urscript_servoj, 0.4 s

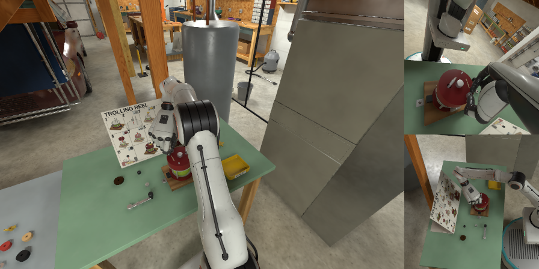R joints 16 40 67 -31 135 160, 583 -99 138, -3 2 -100, -68 74 3, 2, tips 25 49 155, 26 81 157, 9 64 89, -14 61 79, -31 59 72. Torso joints 444. Base. Camera 13 108 722, 64 -43 -63, -56 -83 0
servoj([0.2850, 0.6994, 1.1711, -0.5475, 2.3621, 2.8001])
rq_move(251)
set_thumb([0.025, 0.049, 0.155])
set_index([0.026, 0.081, 0.157])
set_middle([0.009, 0.064, 0.089])
set_ring([-0.014, 0.061, 0.079])
set_little([-0.031, 0.059, 0.072])
set_torso([0.444])
set_base([0.000, 0.000, 0.0000])

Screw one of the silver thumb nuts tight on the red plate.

servoj([0.2767, 0.7005, 1.1659, -0.5759, 2.3781, 2.7568])
rq_move(249)
set_thumb([0.025, 0.048, 0.155])
set_index([0.026, 0.082, 0.157])
set_ring([-0.014, 0.062, 0.079])
set_little([-0.030, 0.059, 0.072])
set_base([0.000, 0.000, -0.0001])
